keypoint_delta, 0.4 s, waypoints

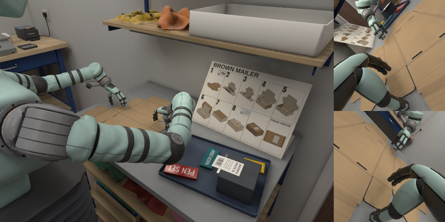R -32 588 846, -12 98 14, -65 -19 73, 67, tips 12 -1 104, 18 79 105, 3 79 105. L -266 587 1031, 16 98 -8, -87 18 47, 67, tips 13 0 104, 17 -79 105, 4 -79 105. Base. Camera 1415, 0 52 85, 100 1 0

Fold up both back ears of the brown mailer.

R500501500504500496498499503t500500500m500500500 L500502501505499498497501502t500500500m500500500 B500500500
